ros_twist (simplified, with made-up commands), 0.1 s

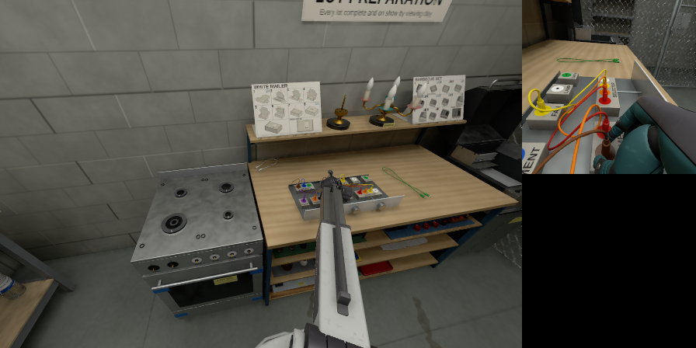R 711 -498 55, 50 -22 -84, -38 -92 1, 4, tips 16 32 122, 15 67 123, 7 34 80, -8 29 72, -17 31 64. Base. Camera 38 150 825, 77 -18 -61, -23 -97 0

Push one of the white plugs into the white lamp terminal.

twist: {linear: {x: -0.063, y: 0.029, z: 0.130}, angular: {x: 0.00, y: 0.00, z: 0.00}}
gripper: {position: 0.006}
thumb: {thumb_x: 0.000, thumb_y: 0.000, thumb_z: 0.000}
index: {index_x: 0.000, index_y: 0.000, index_z: 0.000}
middle: {middle_x: 0.002, middle_y: 0.006, middle_z: 0.015}
ring: {ring_x: 0.001, ring_y: 0.001, ring_z: 0.017}
little: {little_x: -0.002, little_y: -0.003, little_z: 0.028}
cmd_vel: {linear: {x: 0.000, y: 0.000}, angular: {z: 0.00}}
